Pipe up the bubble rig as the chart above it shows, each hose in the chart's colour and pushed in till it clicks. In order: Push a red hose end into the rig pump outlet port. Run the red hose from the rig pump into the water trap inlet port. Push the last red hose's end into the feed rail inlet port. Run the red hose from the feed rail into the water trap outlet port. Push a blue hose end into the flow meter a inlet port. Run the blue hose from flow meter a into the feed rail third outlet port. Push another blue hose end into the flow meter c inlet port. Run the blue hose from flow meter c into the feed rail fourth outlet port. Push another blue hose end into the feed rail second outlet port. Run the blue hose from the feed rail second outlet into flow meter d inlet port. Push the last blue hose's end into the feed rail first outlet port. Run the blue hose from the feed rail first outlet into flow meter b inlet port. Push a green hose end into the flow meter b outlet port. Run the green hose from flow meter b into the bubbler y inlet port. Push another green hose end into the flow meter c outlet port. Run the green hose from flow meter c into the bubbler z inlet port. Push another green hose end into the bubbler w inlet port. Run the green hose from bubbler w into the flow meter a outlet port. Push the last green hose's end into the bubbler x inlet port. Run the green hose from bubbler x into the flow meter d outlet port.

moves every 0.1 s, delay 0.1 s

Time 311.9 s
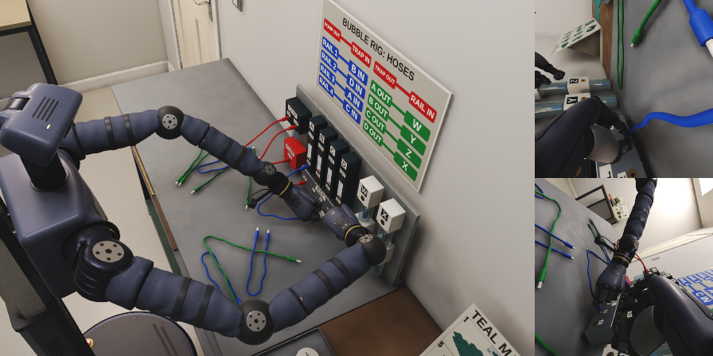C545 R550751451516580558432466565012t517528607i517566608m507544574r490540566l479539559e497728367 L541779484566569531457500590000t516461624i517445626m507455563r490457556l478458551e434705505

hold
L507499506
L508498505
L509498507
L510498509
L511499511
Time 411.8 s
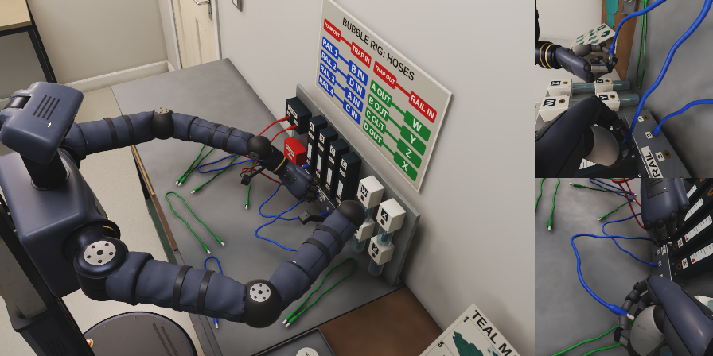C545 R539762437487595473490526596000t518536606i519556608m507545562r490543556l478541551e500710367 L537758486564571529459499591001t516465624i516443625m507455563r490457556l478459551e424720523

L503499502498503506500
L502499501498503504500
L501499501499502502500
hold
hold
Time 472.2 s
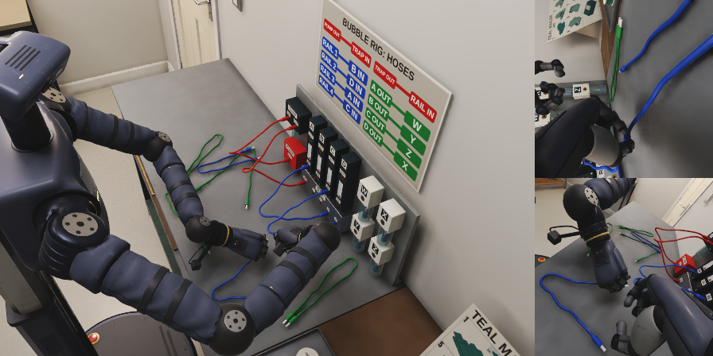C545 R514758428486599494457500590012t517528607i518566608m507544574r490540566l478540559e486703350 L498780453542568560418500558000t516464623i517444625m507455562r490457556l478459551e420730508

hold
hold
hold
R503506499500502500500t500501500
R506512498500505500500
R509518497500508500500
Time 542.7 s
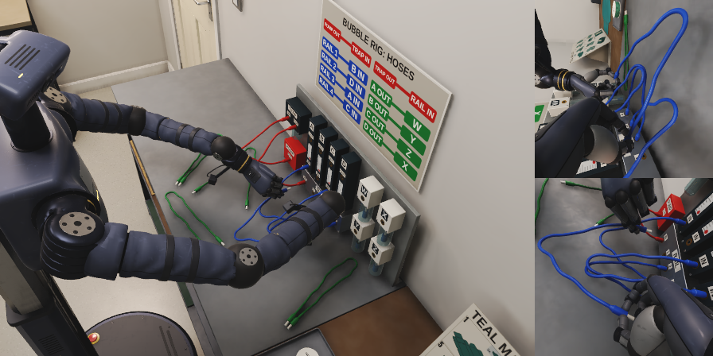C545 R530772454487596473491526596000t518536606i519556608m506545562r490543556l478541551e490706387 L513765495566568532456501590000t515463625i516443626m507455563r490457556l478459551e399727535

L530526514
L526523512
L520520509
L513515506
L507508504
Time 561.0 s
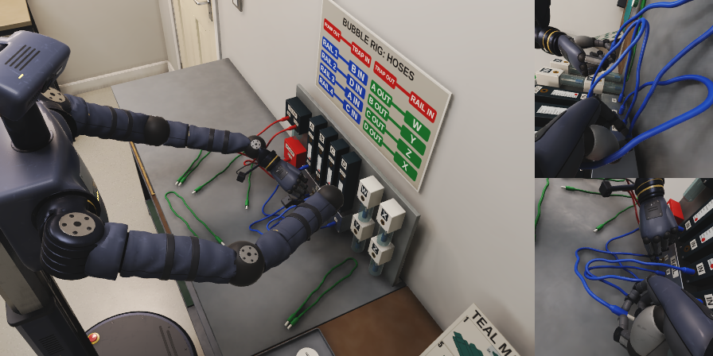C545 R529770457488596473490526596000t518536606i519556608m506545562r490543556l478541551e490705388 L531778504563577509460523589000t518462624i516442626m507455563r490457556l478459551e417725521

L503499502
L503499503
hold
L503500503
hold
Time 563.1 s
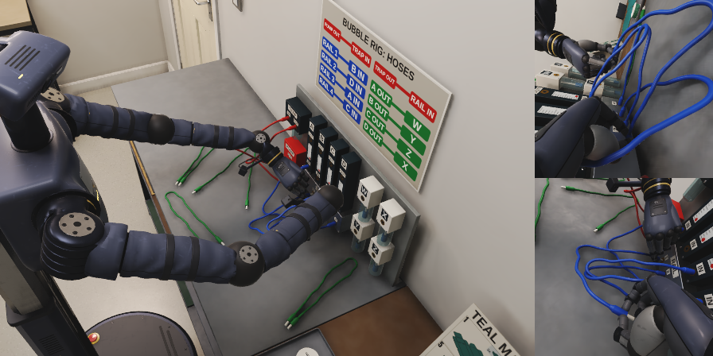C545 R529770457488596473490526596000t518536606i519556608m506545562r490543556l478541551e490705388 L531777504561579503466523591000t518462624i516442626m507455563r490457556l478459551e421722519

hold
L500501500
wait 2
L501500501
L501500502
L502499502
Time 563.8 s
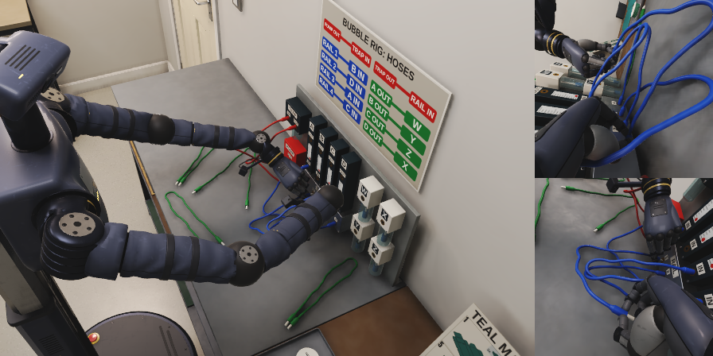C545 R529770457488596473490526596000t518536606i519556608m506545562r490543556l478541551e490705388 L532777504561579503466523591000t518462624i516442626m507455563r490457556l478459551e422722518

L503499501
L502500501
hold
hold
hold
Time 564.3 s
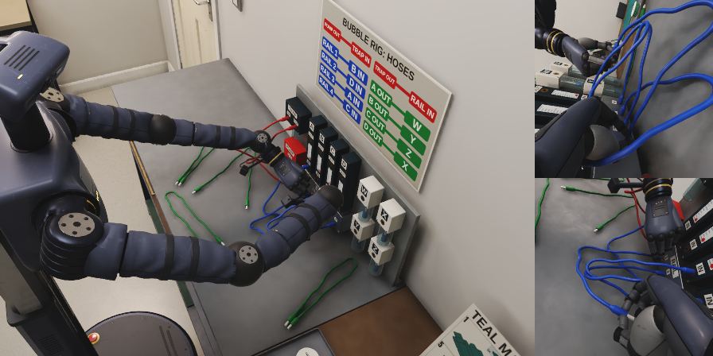C545 R529770457488596473490526596000t518536606i519556608m506545562r490543556l478541551e490705388 L532777504561579503466523591000t518462624i516442626m507455563r490457556l478459551e423721517

L501502502t501467484i507534482
L502503503t501466483i507535481
L503503504500500501500t501466482
L504502505
L505501505
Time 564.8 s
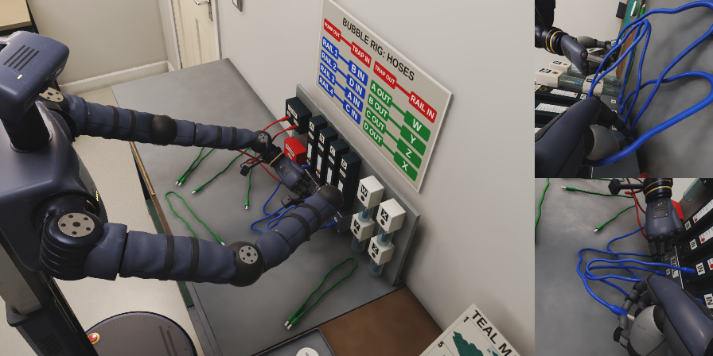C545 R529770456488596473490525596000t518536606i519556608m506545562r490543556l478541551e490705388 L533778505560580502466523591000t519462624i516442626m507455563r490457556l478459551e424721516

L505500505i507536480
L505500505
L506500506
hold
hold
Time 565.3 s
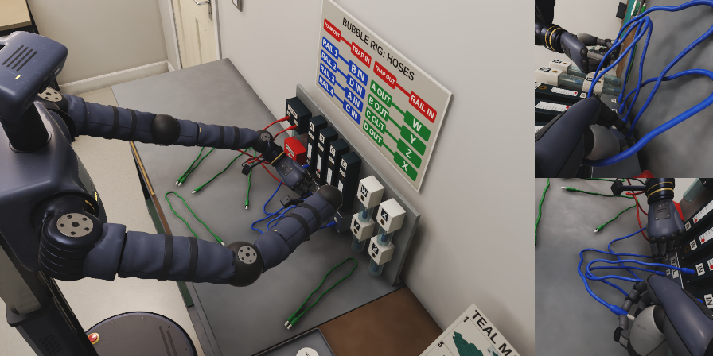C545 R529769456488596473490525596000t518536606i519556608m506545562r490543556l478541551e490705388 L534778505560580502467523592000t520461624i516442626m507455563r490457556l478459551e427718513

hold
hold
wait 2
L502501504t500468484i507535481
L499501501t498478490i504525488m500500502r500501502l500500501
L498501500t496497497i501507496m500501504r500500504l500501503
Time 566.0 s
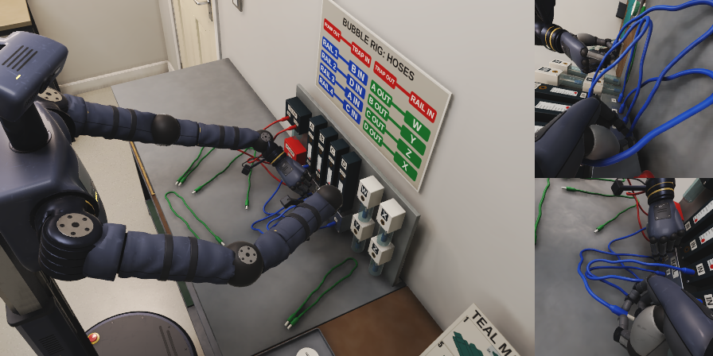C545 R529769456488596473490525596000t518536606i519556608m506545562r490543556l478541551e490705388 L534778505560580502467523591000t520461624i516442626m507455563r490457556l478459551e427719514

L498501500t496509500i499494499m499501509r500502508l501502507
Lt496509500i498493499m499501505r500502507l501501504
Lt497509501i499493501l500500502
L498499500500499498500t498506501i500497501m500500502r500500502l500500502
L498498500501498496500t499504500m500500503r500500501e489506510
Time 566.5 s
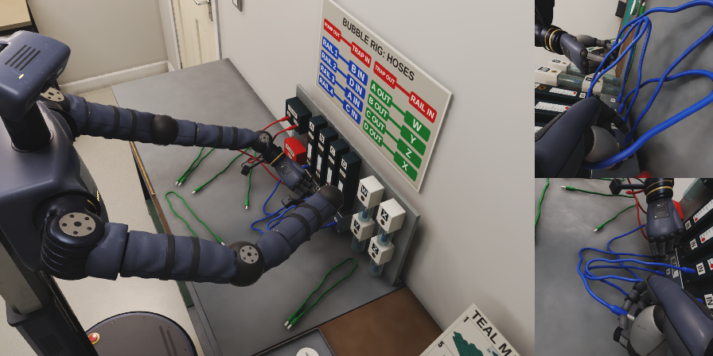C545 R529770457488596473490526596000t518536606i519556608m506545562r490543556l478541551e490705388 L533778505560580503466522591010t515471624i515436625m506456571r490460565l478460557e425720516

L497498500502496494500i500501500
L496497498503494492500m500500502
L495496497503493491500t500500501l500501501
L495495497503493491500
L496496498502495493500t501498500
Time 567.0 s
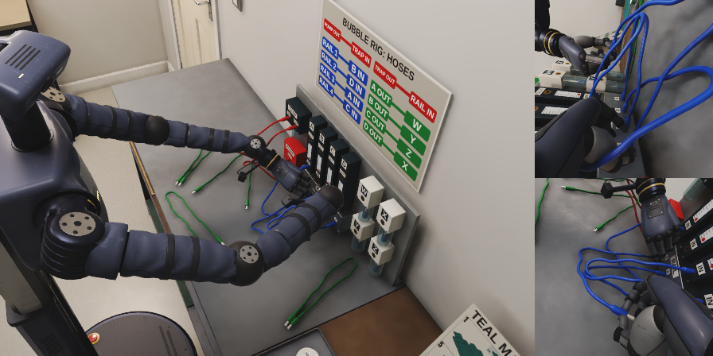C545 R529770457488596473490526596000t518536606i519556608m506545562r490543556l478541551e490705388 L532776505568572512461522589013t514474624i515435626m506457574r490460566l478461559e416726522

L497497498502497495500
L498499499501499497500l501500500
Lt501499500
hold
hold
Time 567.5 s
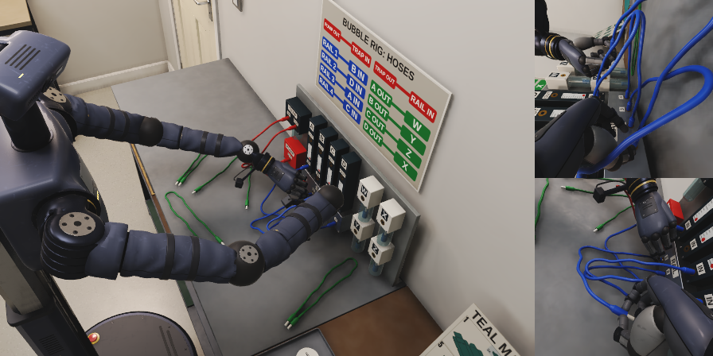C545 R529770457488596473490526596000t518536606i519556608m506545562r490543556l478541551e490705388 L531775504572567518458523588011t515472624i515435626m506457574r490460566l479461560e411728523

hold
L500505499t500498500i500502500
L500510499
L500511499
L500508500
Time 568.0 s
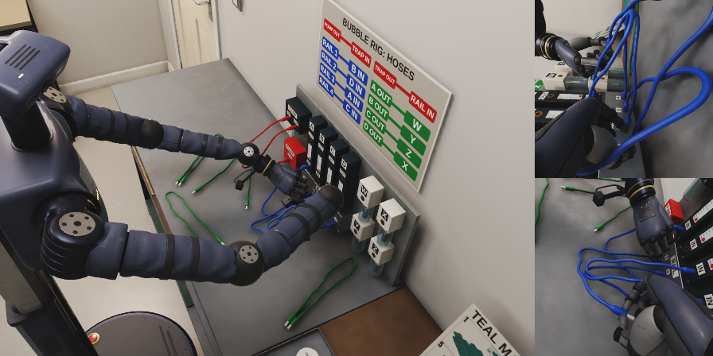C545 R529770457488596473490526596000t518536606i519556608m506545562r490543556l478541551e490705388 L531777504572567518458523588008t515469624i516437626m506457574r490460566l479461560e412729522

hold
L499501501
hold
L500500500
hold
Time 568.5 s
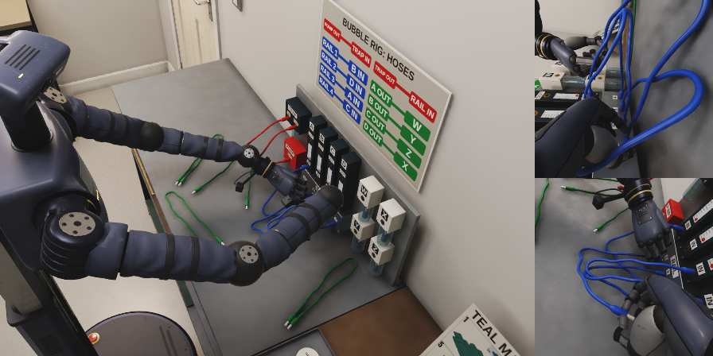C545 R529770457488596473490526596000t518536606i519556608m506545562r490543556l478541551e490705388 L531779504572567518458523588007t515469624i516437626m506457574r490460566l479461560e412730520

Lt500496500i500505500
Lt500495500i500506500
L500500501t500495500i501506500
Lt500495500i501506500
Lt500495500i500502500
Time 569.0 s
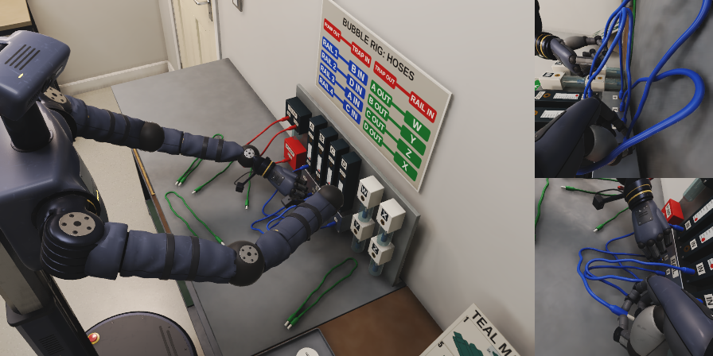C545 R529770457488596473490526596000t518536606i519556608m506545562r490543556l478541551e490705388 L532779504572567518458523588000t515464625i516442626m506457574r490460566l479461560e412730520

Lt500495499i501507498
Lt501490497i502512496m500500497r500500497l500500498
Lt500487496i502515495l501500497
Lm500500497r500500497
Lm500500497r500500497l501499497
Lm500500497r500500497
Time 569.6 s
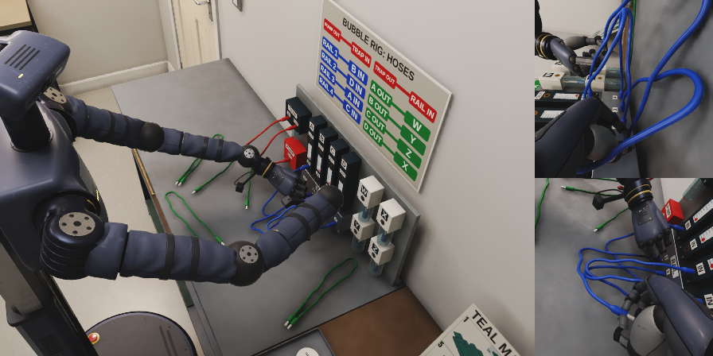C545 R529770457488596473490526596000t518536606i519556608m506545562r490543556l478541551e490705388 L532779504572567518458523588000t516463625i516444626m506457571r490460563l479461557e412730520

Lt500488496m500500497r500500497l500500498
Lt501487496i503515495m500500497r500500497l500500498
Lm500500497l500500498
Lm500500497r500499498l500499498
hold
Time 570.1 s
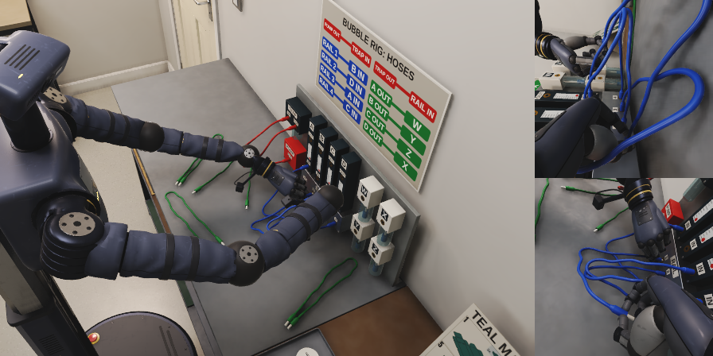C545 R529770457488596473490526596000t518536606i519556608m506545562r490543556l478541551e490705388 L532779504572567518458523588000t516463625i517445626m506456566r490460558l479460553e412730520

L501500502t500481493i502520492m500499498l500499499
L502500502t501476490i503525489r499499499l500499499
L503500503t501474489i502527487
R500500500 L504499503t502471487i502530485r500499499l500499499
L505498504t503467484i505534482r500499499
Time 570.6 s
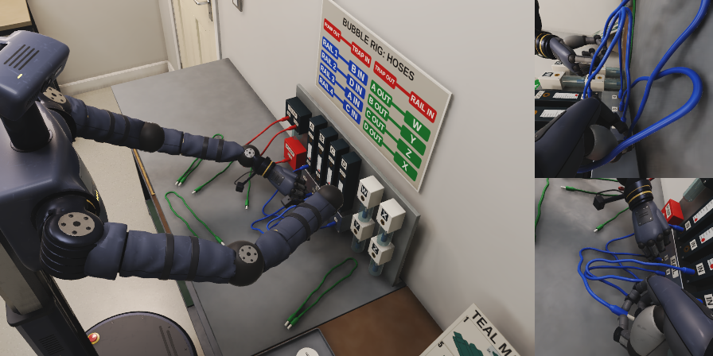C545 R529770457488596473490526596000t518536606i519556608m506545562r490543556l478541551e490705388 L532779504572567517458523588000t516462625i518446626m506455563r490458557l478459551e413730519

Lt504464481i506537478
L505498504t505460478i508540475r500499499
Lt506458476i509541473
L505498504500499499500m500499499
Lt506459476
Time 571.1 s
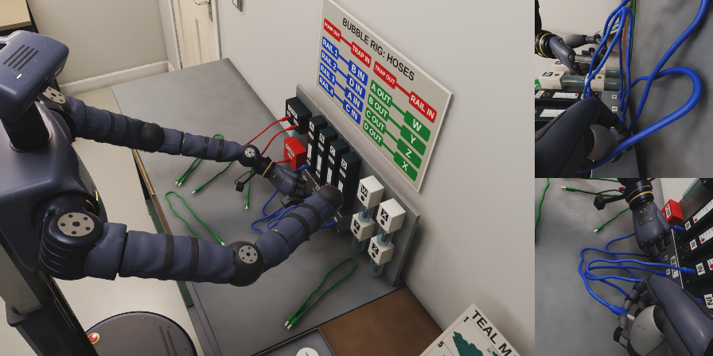C545 R529770457488596473490526596000t518536606i519556608m506545562r490543556l478541551e490705388 L532779504572567517458523588000t515461625i517446626m506455563r490457556l478458551e413730519

hold
L507498504
L508497505
L509497506
L510497507
L510497508
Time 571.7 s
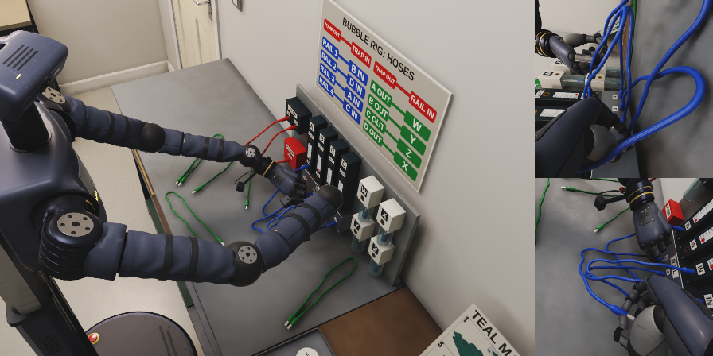C545 R529769456488596473490526596000t518536606i519556608m506545562r490543556l478541551e490705388 L533779505572567517458523588000t515461624i517446626m506454563r490457556l478458551e414730518

L509498508
L510497509
L511497509
hold
hold
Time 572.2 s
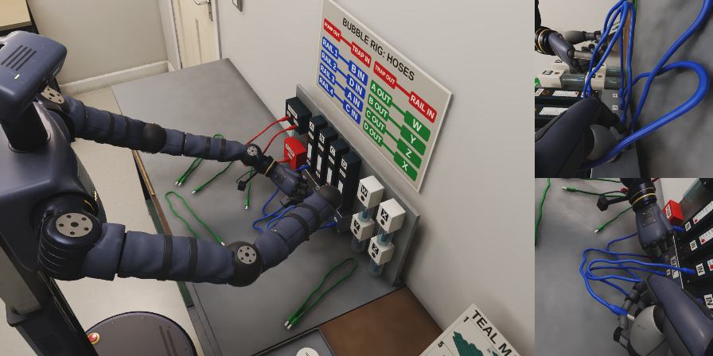C545 R529769456488596474490525596000t518536606i519556608m506545562r490543556l478541551e490705388 L533779505572567517458523588000t516461624i517446626m506454563r490457556l478458551e415729517

L505497504t505460477i509541473
L500497500t503471485i506531483m500501503r500501502l500501501
L498498498t500493496i501508495m500501506r500502506l501502505
L497498498t499509500i498491499m500501509r500503506l501503506
Lt500511500i499489499m500500505r500501507l501502506
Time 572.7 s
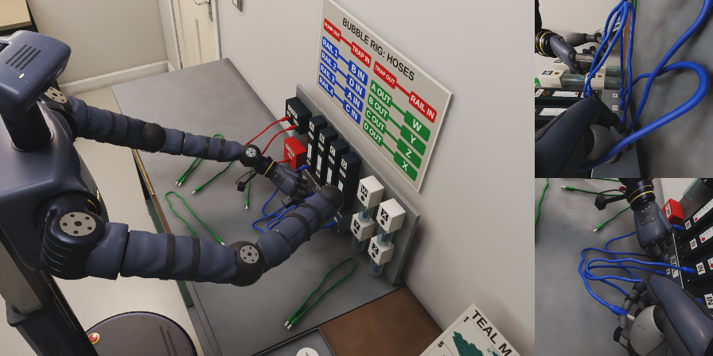C545 R530770457487596473490526596000t518536606i519556608m506545562r490543556l478541551e490705388 L533779505572567518457523588000t515462624i516445626m506455566r490459558l478459553e413730519

L496496498t500511501i499489500m500500502
L494493497t500508500i499494500m500500502r500499503l500500503e494496513
L491487496t500505500i500499500r500500502e491492521
L485479494m500500502e486488528
L478475491500500500500
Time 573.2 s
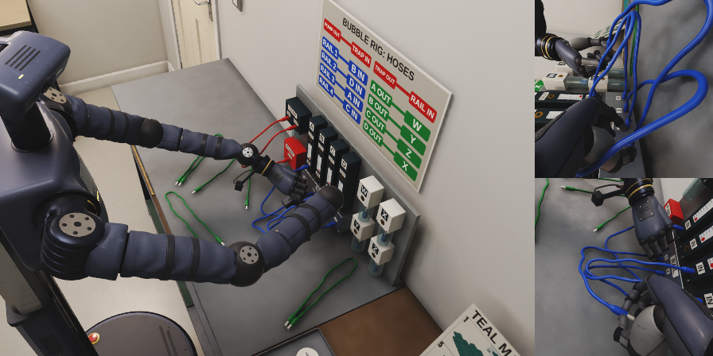C545 R529770457487596473490526596000t518536606i519556608m506545562r490543556l478541551e490705388 L531776503572567518457523588015t515475624i515433625m506456573r490460566l479461560e411728524

L472472487t501500500m500501501
L467472483t500499500e475492525
L465472482t500498500e470508513
L466472483t500497500e470514507
L467472484501500500500e474512505
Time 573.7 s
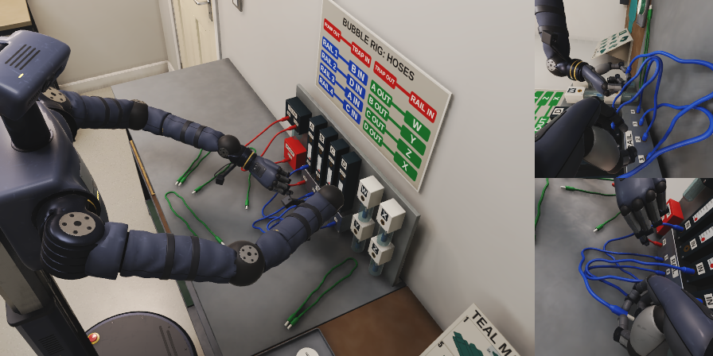C545 R529770457487596473490526596000t518536606i519556608m506545562r490543556l478541551e490705388 L516762496573566518457522588014t515475624i516434625m506457574r490460566l479461560e398724538

L466474484502500501500e478509503
L466479483506500503500e483507501
L467485482510500505500
L474491485511500505500
L483496490509500505500
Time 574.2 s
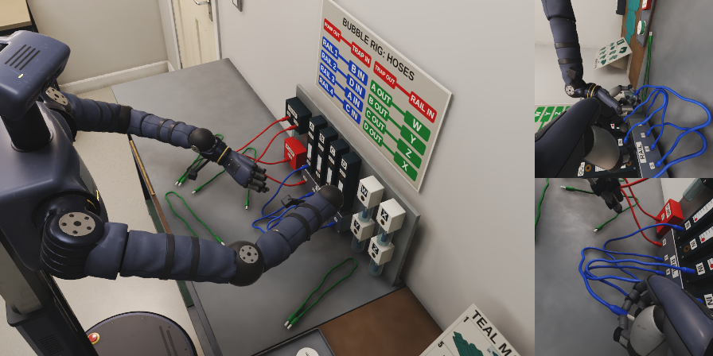C545 R529770457487596473490526596000t518536606i519556608m506545562r490543556l478541551e490705388 L497750487570567524457513589012t515472624i516434625m506457574r490460566l479461560e388729539

L490500494507500504500
L494500496505500502500
L496500498
hold
L499500500500500501500
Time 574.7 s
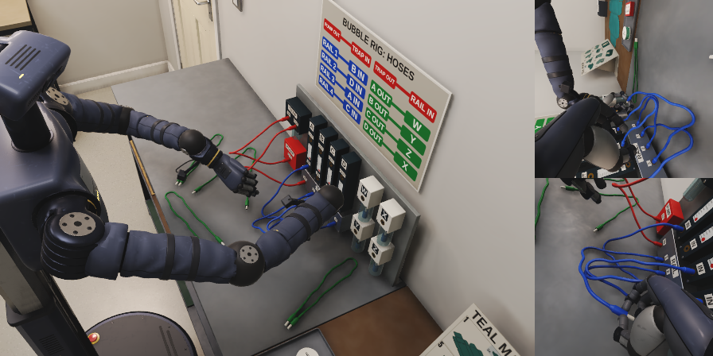C545 R529770457487596473490526596000t518536606i519556608m506545562r490543556l478541551e490705388 L492749484566568532456500590012t515472624i516434625m506457574r490460566l479461560e389729538

L500500500
hold
R499499500 L501500500500501500500
R497494499501499500500 L502497498500502500500
R494489497502498500500e504494488 L504494497500504500500
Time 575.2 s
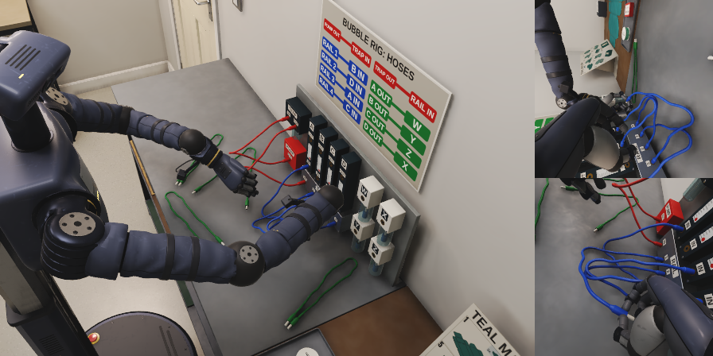C545 R529770457487596473490525596000t518536606i519556608m506545562r490543556l478541551e490705387 L492749484566568531457500590012t515472624i516434625m506457574r490460566l479461560e390728539

R490481496503497501500 L507490495500507500500
R487475496505495501500 L509487495500509500500
R482470500507494501500 L508489495500507500500
R478470507508493502500 L505493497500505500500
R478478520509493502500 L502496498
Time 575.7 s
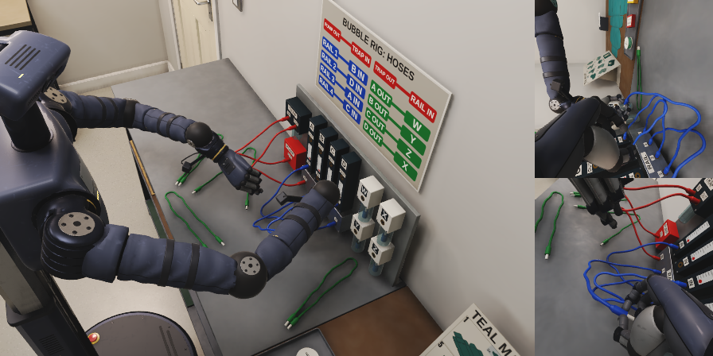C545 R524759456488597480484518597000t518536606i519556608m506545562r490543556l478541551e492702378 L496744482569568524467500594012t515472624i516434625m506457574r490460566l479461560e394724540

R480489532508493502500
R482498539506494502500
R485503540505496502500
R488505534505497502500
R491504527504497501500e497501522 L500500500
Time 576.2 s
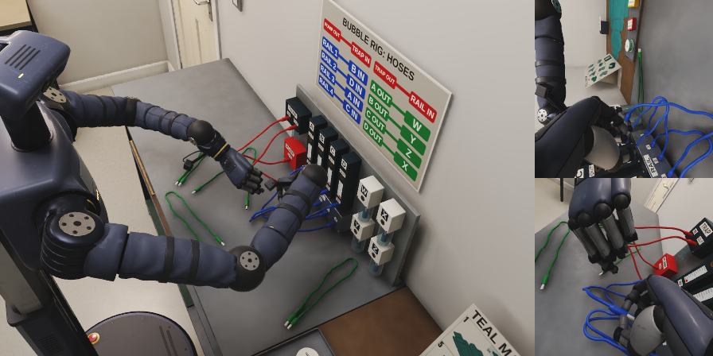C545 R513754472486599491473505596000t518536606i519556608m506545562r490543556l478541551e491704385 L496743481569568523469500595012t515472624i516434625m506457574r490460566l479461560e395723541

R494503518
R496501512502499500500
R498501506
R499500502
hold
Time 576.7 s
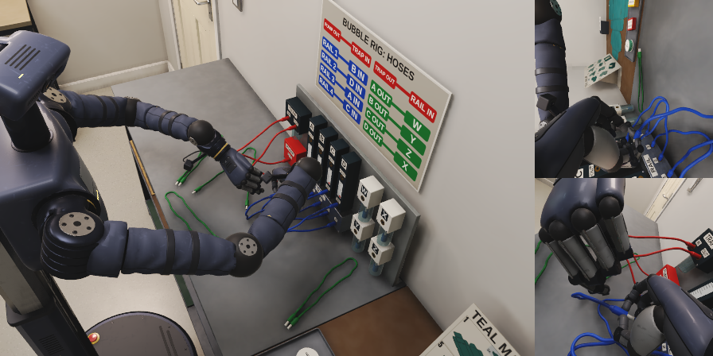C545 R510755482485599495469500595000t518536606i519556608m506545562r490543556l478541551e489705393 L496743482569568523469500595012t515472624i516434625m506457574r490460566l479461560e395723541

hold
hold
L503503498500500498500
L507507496501500496500
L512511494502500495500
L515513493502501494500
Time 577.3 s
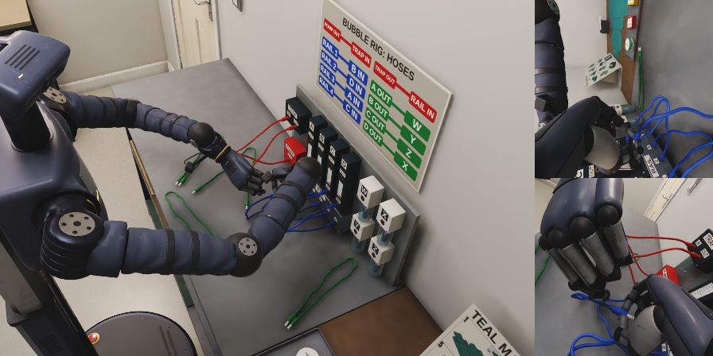C545 R510755482486599495469500595000t518536606i519556608m506545562r490543556l478541551e489705393 L498744481571566523469500595012t515472624i516434625m506457574r490460566l479461560e395724540

L515515495501500495500
L511515499501500497500
L507511501501500498500
L503506501
L501503500
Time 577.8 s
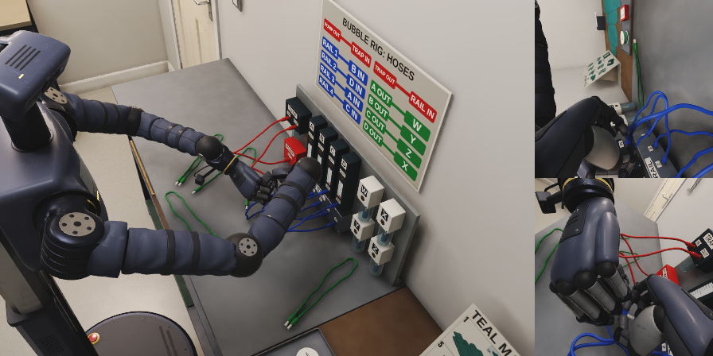C545 R510755482486599495469500595000t518536606i519556608m506545562r490543556l478541551e489705393 L505752479576560524469500595012t515472624i516434625m506457574r490460566l479461560e397728535

hold
hold
hold
Lt500496500i500503500
hold
Lt500496500i500504500
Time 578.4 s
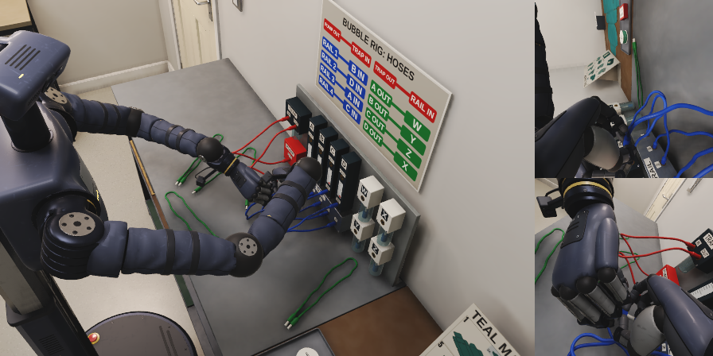C545 R510755482485599495469500595000t518536606i519556608m506545562r490543556l478541551e489705393 L505752479576560524469500595011t515471624i516435625m506457574r490460566l479461560e397728535

Lt500497500i500504500
Lt499497500i500504500
Lt499497500i500504500
Lt500496500i501504500
Lt500501500i500504500
